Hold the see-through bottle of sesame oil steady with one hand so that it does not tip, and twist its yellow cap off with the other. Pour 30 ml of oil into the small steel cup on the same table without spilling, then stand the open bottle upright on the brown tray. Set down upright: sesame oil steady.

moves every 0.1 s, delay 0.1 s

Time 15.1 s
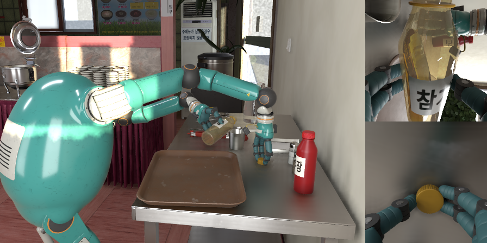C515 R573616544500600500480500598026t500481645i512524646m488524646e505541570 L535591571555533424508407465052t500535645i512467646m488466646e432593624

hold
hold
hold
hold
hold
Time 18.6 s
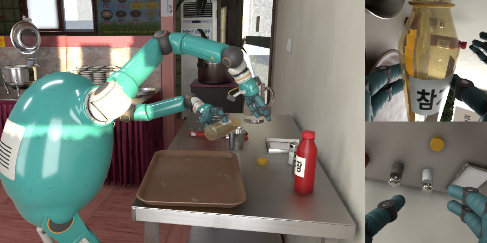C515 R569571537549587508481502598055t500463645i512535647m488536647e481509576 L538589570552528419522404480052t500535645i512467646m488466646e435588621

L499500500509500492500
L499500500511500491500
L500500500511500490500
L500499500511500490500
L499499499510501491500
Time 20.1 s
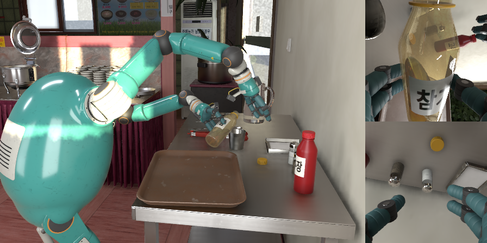C515 R569571537549587508481502598055t500463645i512535647m488536647e481509576 L538589570561536429497412452052t500535645i512467646m488466646e433591625

L495499496504502495500e497507498
L493499494506502492500
L492499492508503489500
L490499491510505487500
L489500489510505487500
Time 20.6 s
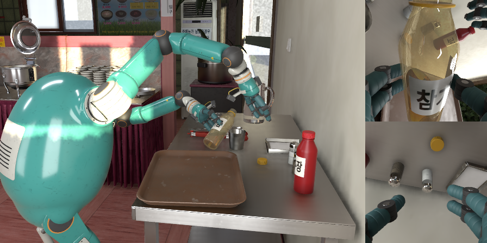C515 R569571537549587508481502598055t500463645i512535647m488536647e481509576 L535589567563535431482420443052t500535645i512467646m488466646e431594625

L488500488510505487500
L488499489510505487500
L488499489510505487500
L487500488510505487500
L486500487511505487500
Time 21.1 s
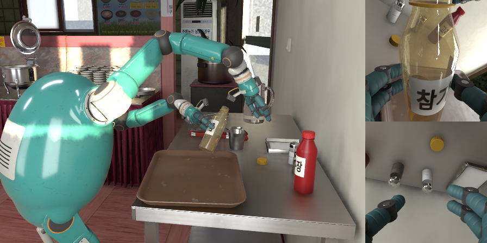C515 R569571537549587508481502598055t500463645i512535647m488536647e481509576 L528589560566533432459441431052t500535645i512467646m488466646e428599627

L486501487511505487500
L485501486510505486500
L484502484510505487500
L482502483510505487500e493510499
L481503482510505487500
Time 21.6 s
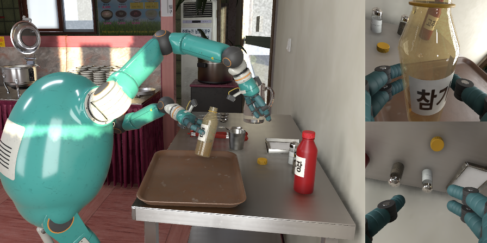C515 R569571537549587508481502598055t500463645i512535647m488536647e481509576 L520590552568530433441469426052t500535645i512467646m488466646e424603629

L480503482510504488500
L480504482509504489500
L480504482507504491500
L482505484506503493500
L488504489504503496500
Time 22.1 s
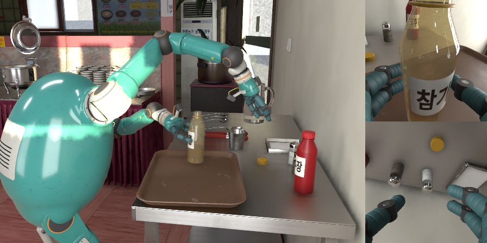C515 R569571537549587508481502598055t500463645i512535647m488536647e481509576 L509592542569527433432495427052t500535645i512467646m488466646e421608628

L493502494502502498500
L497500498501501499500
hold
hold
L502499501498499502500
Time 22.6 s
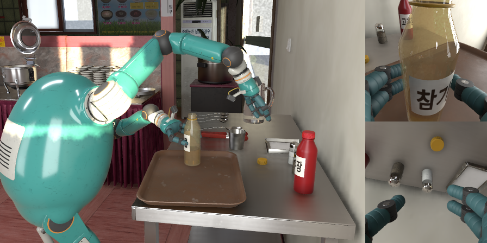C515 R569571537549587508481502598055t500463645i512535647m488536647e481509576 L507593540569527432430499429052t500535645i512467646m488466646e420609628

L504497503496499505500
L506495505493498508500
L507494506492497510500
L507494507491497512500
L508493508490496513500
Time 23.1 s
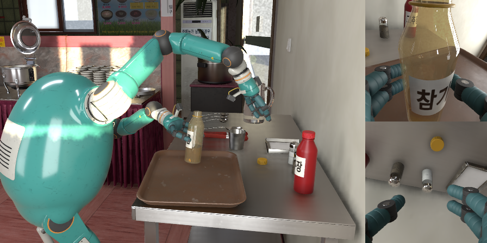C515 R569571537549587508481502598055t500463645i512535647m488536647e481509576 L509591542567529432434482427052t500535645i512467646m488466646e421608627

L508493508489496513500
L508494507489496513500
L508495507490496513500
L509496508490496513500
L509496508490496513500e503498493
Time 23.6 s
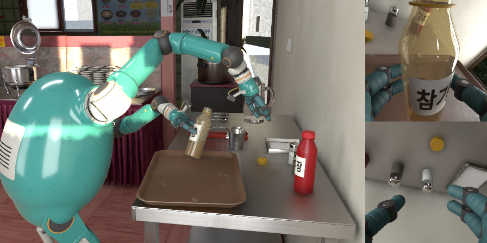C515 R569571537549587508481502598055t500463645i512535647m488536647e481509576 L514588547564531430447452430052t500535645i512467646m488466646e423607625

L509496508490496513500e503498493
L509497509489496513500e504497495
L509497510489496513500e504496496
L510498510490496513500e504495496
L511499511490496513500
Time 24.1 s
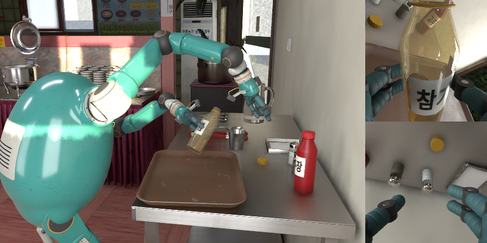C515 R569571537549587508481502598055t500463645i512535647m488536647e481509576 L519586552561532428467428439052t500535645i512467646m488466646e425605622

L513501513490496513500
L515501514490496513500
L516501516489496513500
L518502518490496513500
L520504519491496512500
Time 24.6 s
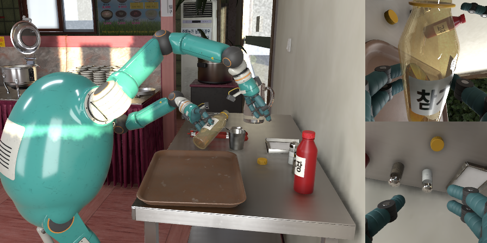C515 R569571537549587508481502598055t500463645i512535647m488536647e481509576 L526587558558533426488413452052t500535645i512467646m488466646e428601621

L520504519492496511500
L518503517493497509500
L515502515495498507500
L511502511496498505500
L507502507498499503500
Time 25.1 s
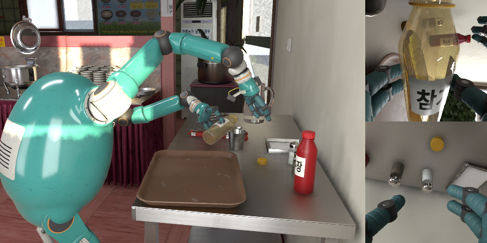C515 R569571537549587508481502598055t500463645i512535647m488536647e481509576 L536589568556533424509406466052t500535645i512467646m488466646e433592621

L504501503499499501500
L501499501
hold
hold
hold
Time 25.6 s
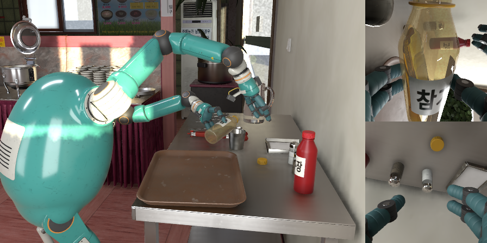C515 R569571537549587508481502598055t500463645i512535647m488536647e481509576 L538589570556532424511406468052t500535645i512467646m488466646e433590621

L500500500
hold
hold
hold
hold
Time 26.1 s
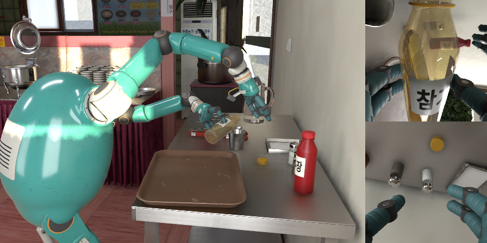C515 R569571537549587508481502598055t500463645i512535647m488536647e481509576 L538589570556532424511406468052t500535645i512467646m488466646e433590621

hold
hold
hold
L500500500499500502500
L500500500497500503500
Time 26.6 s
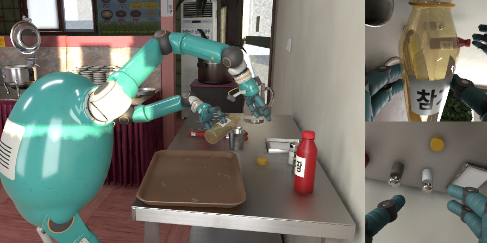C515 R569571537549587508481502598055t500463645i512535647m488536647e481509576 L538589570556532424511406468052t500535645i512467646m488466646e433590621

L500500500495500504500
L500500501495500504500
L500499500495500504500
L500499500495500505500
L500499500496500504500
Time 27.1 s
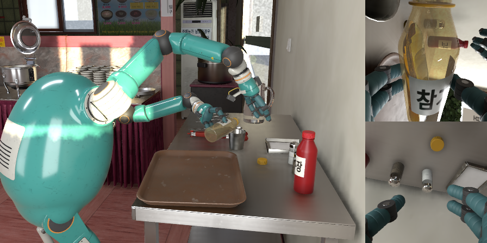C515 R569571537549587508481502598055t500463645i512535647m488536647e481509576 L538589570554530421517405475052t500535645i512467646m488466646e434589620

L500500501497500502500
L500500501498500501500
L500500500499500501500
hold
hold
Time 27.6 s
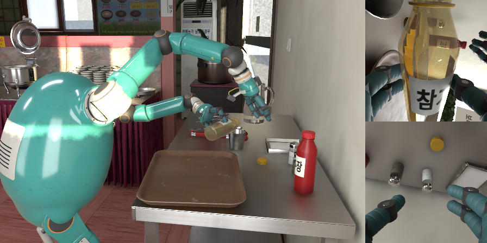C515 R569571537549587508481502598055t500463645i512535647m488536647e481509576 L538589570552528420522404480052t500535645i512467646m488466646e434589620

L500500500500500501500
L500500501499500501500
hold
L500500500
hold
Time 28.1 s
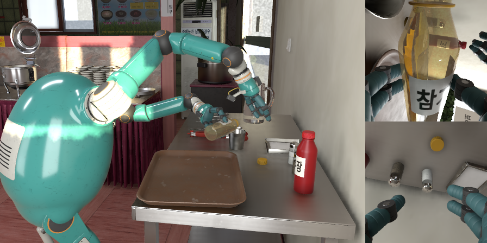C515 R569571537549587508481502598055t500463645i512535647m488536647e481509576 L538590570552528419522404481052t500535645i512467646m488466646e434588620

L500499500499500501500
hold
L500499500500500500500
hold
hold
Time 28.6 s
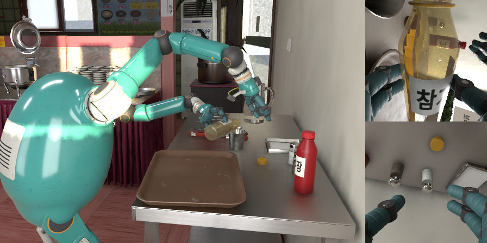C515 R569571537549587508481502598055t500463645i512535647m488536647e481509576 L538589570552528419523404482052t500535645i512467646m488466646e435588620

hold
hold
hold
hold
L499500500502500498500
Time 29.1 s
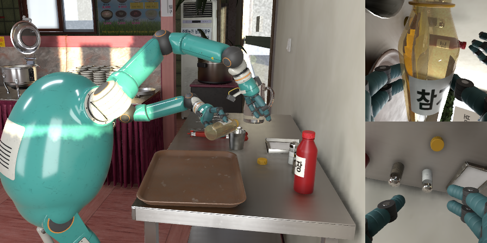C515 R569571537549587508481502598055t500463645i512535647m488536647e481509576 L538589570552528419523404482052t500535645i512467646m488466646e435588620

L499500500505500496500
L500500500507500494500
L500499500509500491500e498505499
L500499499511501490500
L500499499511501490500
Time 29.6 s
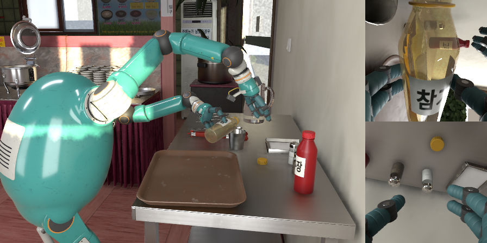C515 R569571537549587508481502598055t500463645i512535647m488536647e481509576 L538589570555532423512405470052t500535645i512467646m488466646e434590620

L500500500511500490500
L499500500510500490500
L495499496509502490500
L492499493509503490500
L490499491509504489500
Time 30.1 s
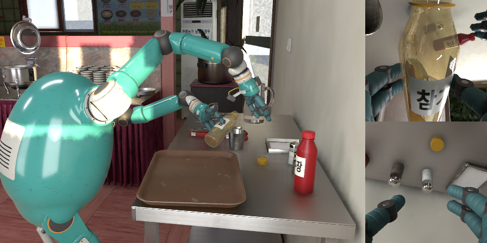C515 R569571537549587508481502598055t500463645i512535647m488536647e481509576 L537589568561535429494413451052t500535645i512467646m488466646e432593622

L489499490510504487500
L488500489510505487500
L488500489510505488500e494512500
L488500489510505488500
L488500488510505487500
